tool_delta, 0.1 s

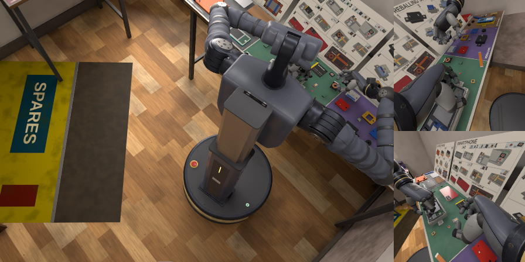R 663 1249 788, -71 69 14, 19 -1 98, 10, tips 17 29 106, 18 65 108, 7 43 74, -10 40 66, -21 39 59. L 511 1296 826, -3 95 -31, -100 0 7, 9, tips 17 -30 106, 18 -64 108, 6 -44 74, -10 -40 67, -22 -39 59. Base. Camera 2164, 3 92 40, 100 -4 0

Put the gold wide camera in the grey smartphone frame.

R487484476494508507499t500500500i499500500m500500500r500500500l500500500 L522479535496486517499t500500500i500501500m500500500r500500499l500500500 B500500500
